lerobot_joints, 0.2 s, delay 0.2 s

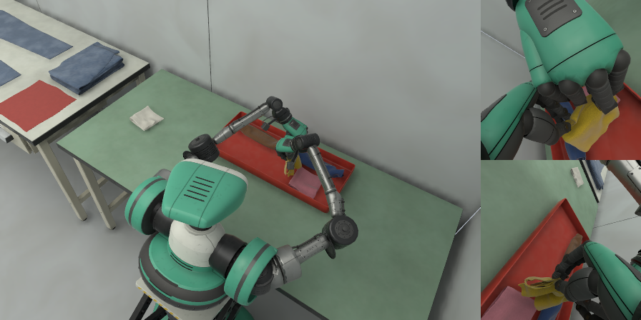R joints 110 34 -75 88 98 -70 -43, 606 -34 163, 35 -8 -93, 0 100 -8, 0, tips 10 40 124, 22 49 123, 8 54 127, -10 43 56, -22 42 51. L joints 105 3 -55 38 93 -81 -61, 686 -34 160, 16 -8 -98, 0 100 -8, 0, tips 16 -34 124, 24 -47 125, 6 -48 124, -10 -43 56, -22 -41 51. Torso joints 132. Base. Camera -324 -413 1274, 55 36 -76, 57 -82 3
{"right_j1.pos": 110.3, "right_j2.pos": 34.0, "right_j3.pos": -75.2, "right_j4.pos": 87.8, "right_j5.pos": 98.1, "right_j6.pos": -70.1, "right_j7.pos": -43.3, "right_grip.pos": 0, "right_thumb_x.pos": 9.8, "right_thumb_y.pos": 39.7, "right_thumb_z.pos": 123.8, "right_index_x.pos": 21.8, "right_index_y.pos": 49.4, "right_index_z.pos": 123.3, "right_middle_x.pos": 7.5, "right_middle_y.pos": 54.3, "right_middle_z.pos": 126.9, "right_ring_x.pos": -9.9, "right_ring_y.pos": 43.2, "right_ring_z.pos": 55.9, "right_little_x.pos": -21.9, "right_little_y.pos": 41.9, "right_little_z.pos": 50.9, "left_j1.pos": 105.4, "left_j2.pos": 3.4, "left_j3.pos": -54.9, "left_j4.pos": 37.6, "left_j5.pos": 92.7, "left_j6.pos": -81.2, "left_j7.pos": -60.9, "left_grip.pos": 0, "left_thumb_x.pos": 15.6, "left_thumb_y.pos": -33.9, "left_thumb_z.pos": 124.5, "left_index_x.pos": 23.9, "left_index_y.pos": -46.6, "left_index_z.pos": 124.5, "left_middle_x.pos": 5.9, "left_middle_y.pos": -47.6, "left_middle_z.pos": 124.5, "left_ring_x.pos": -9.8, "left_ring_y.pos": -42.9, "left_ring_z.pos": 55.5, "left_little_x.pos": -21.7, "left_little_y.pos": -41.5, "left_little_z.pos": 50.6, "t1.pos": 132.1, "forward.pos": 0.0, "left.pos": 0.0, "turn_left.pos": 0.0}

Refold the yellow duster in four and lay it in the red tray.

{"right_j1.pos": 109.2, "right_j2.pos": 34.5, "right_j3.pos": -75.4, "right_j4.pos": 88.0, "right_j5.pos": 97.5, "right_j6.pos": -69.4, "right_j7.pos": -43.9, "right_grip.pos": 0, "right_thumb_x.pos": 20.8, "right_thumb_y.pos": 77.7, "right_thumb_z.pos": 103.0, "right_index_x.pos": 19.8, "right_index_y.pos": 36.9, "right_index_z.pos": 116.8, "right_middle_x.pos": 3.6, "right_middle_y.pos": 31.8, "right_middle_z.pos": 112.8, "right_ring_x.pos": -10.0, "right_ring_y.pos": 43.5, "right_ring_z.pos": 55.8, "right_little_x.pos": -21.2, "right_little_y.pos": 41.1, "right_little_z.pos": 51.1, "left_j1.pos": 104.4, "left_j2.pos": 2.9, "left_j3.pos": -54.7, "left_j4.pos": 36.8, "left_j5.pos": 92.6, "left_j6.pos": -80.2, "left_j7.pos": -61.9, "left_grip.pos": 0, "left_thumb_x.pos": 20.6, "left_thumb_y.pos": -74.3, "left_thumb_z.pos": 103.5, "left_index_x.pos": 16.6, "left_index_y.pos": -28.9, "left_index_z.pos": 115.1, "left_middle_x.pos": 4.1, "left_middle_y.pos": -30.9, "left_middle_z.pos": 113.7, "left_ring_x.pos": -10.1, "left_ring_y.pos": -42.6, "left_ring_z.pos": 56.1, "left_little_x.pos": -21.0, "left_little_y.pos": -40.6, "left_little_z.pos": 51.3, "t1.pos": 132.1, "forward.pos": 0.0, "left.pos": 0.0, "turn_left.pos": 0.0}
